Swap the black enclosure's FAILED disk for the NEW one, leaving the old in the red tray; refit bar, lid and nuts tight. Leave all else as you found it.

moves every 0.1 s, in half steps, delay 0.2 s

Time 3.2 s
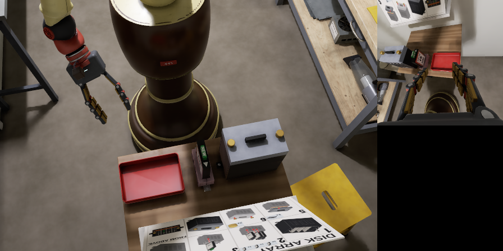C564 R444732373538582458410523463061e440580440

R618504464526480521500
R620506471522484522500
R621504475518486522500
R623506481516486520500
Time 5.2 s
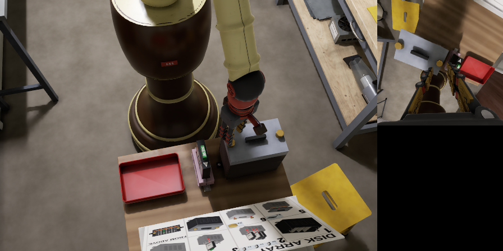C564 R529739360500600500422500438040e500589422

R498514502
R500530504
R500546504
R502546502
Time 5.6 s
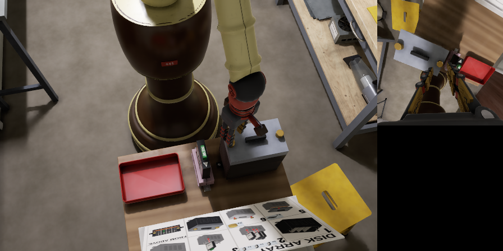C564 R529742360499600500422500438040e501591420

R500548504
R500544502
R496540504
R496532502
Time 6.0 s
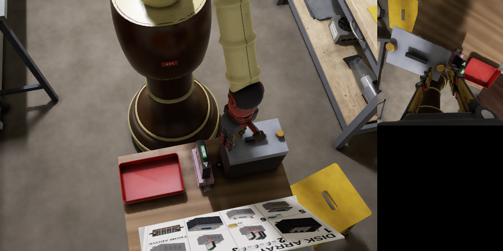C564 R530751360499600500422500438040e503595416

R496518502
hold
hold
R498496504500502500472
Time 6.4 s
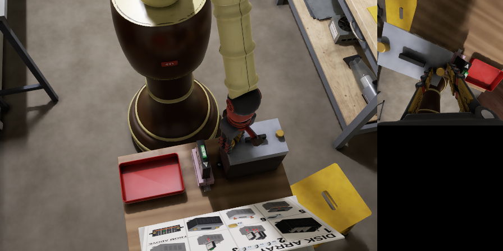C564 R529757360500600500422500438040e505600412

hold
hold
hold
hold
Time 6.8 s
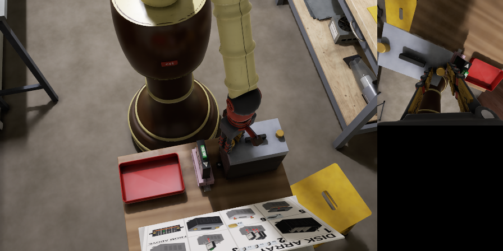C564 R529757360499600500421500439039e505600412

hold
hold
hold
hold
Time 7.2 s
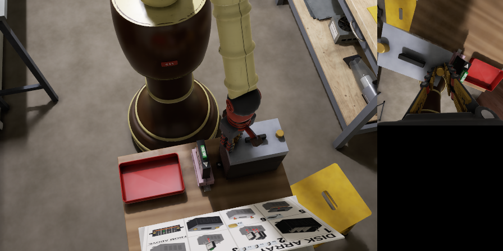C564 R529757360499600500421500439024e505600412

hold
hold
hold
R500496504500454500500
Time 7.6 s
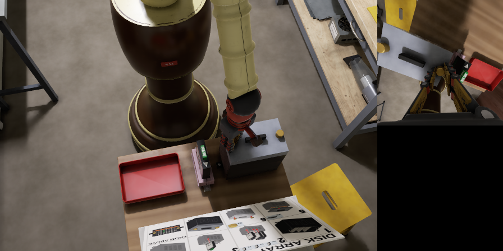C564 R529757360499600500421500439023e505600412

R500494504500406498500
R500494502500380498500
R500494502502378498500
R500494502502378498500
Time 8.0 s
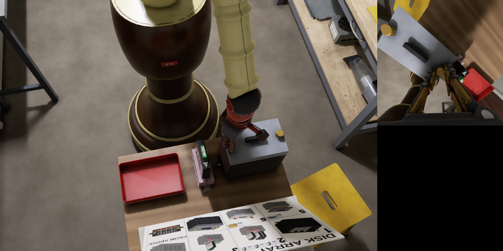C564 R529757360500600500460500408023e505600412

R500494502502378498500
R500494500500378498500
R500494500500378498500
R500494500502378498500
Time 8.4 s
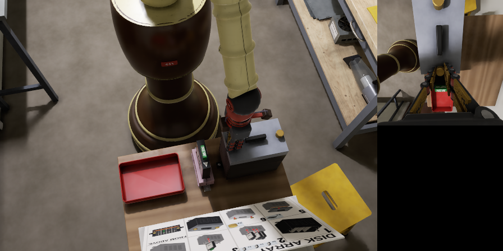C564 R529757360499600500542500409023e505600412

R500494498502378498500
R500494498500378498500
R502494498500378498500
R502494498500378498500
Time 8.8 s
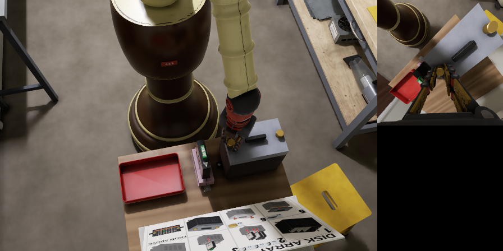C564 R529757361499600500595501470023e505600412

R502494498500378498500
R502492498500378498500
R504492498500380496500
R504492498500380496500
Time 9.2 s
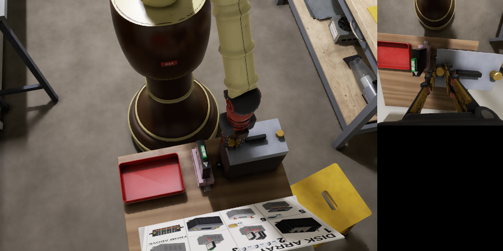C564 R529757360498600500586501551023e505600413

R504492498500378496500
R504492500500378496500
R504492500502378496500
R504492500502378498500
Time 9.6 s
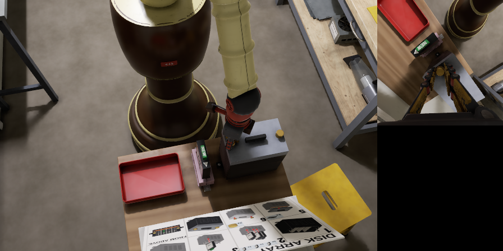C564 R529757360499600500520500598023e505600413

R504492500502378498500
R504492502502378496500
R504492502502378496500
R504492502502378498500
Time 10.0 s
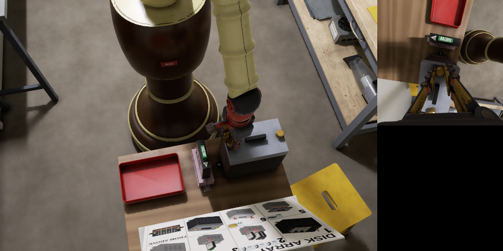C564 R529757360499600500449500586023e505600413

R504492502502378498500
R504492502502380498500
R502492502502386498500
R502492502500424498500
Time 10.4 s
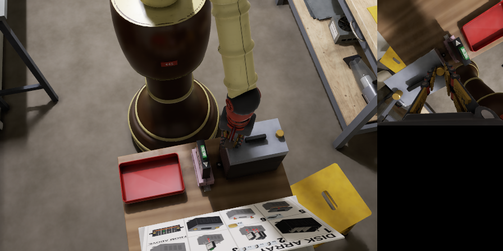C564 R529757360499600500400499510023e504600413

hold
hold
R502492502500500500500
hold
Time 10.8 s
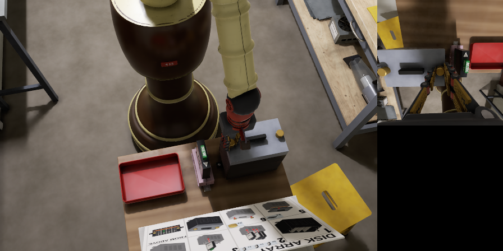C564 R529757360499600500403499477023e504600413

hold
hold
R498496502
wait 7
R498496502500500500510
hold
hold
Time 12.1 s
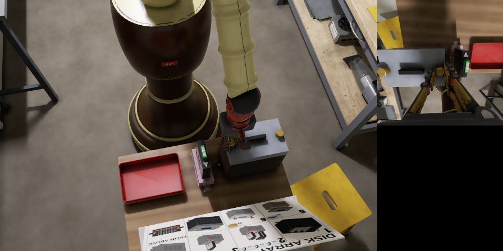C564 R529757360500600500403499477023e504600413

hold
hold
hold
R498496502500512500500
R498494502500554500500
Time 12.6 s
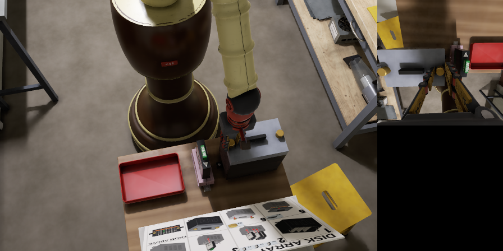C564 R529757360499600500403499477033e504600413

R500492502500600500500
R500494502498624500500
R500496502498630500500
R498498504500630500500
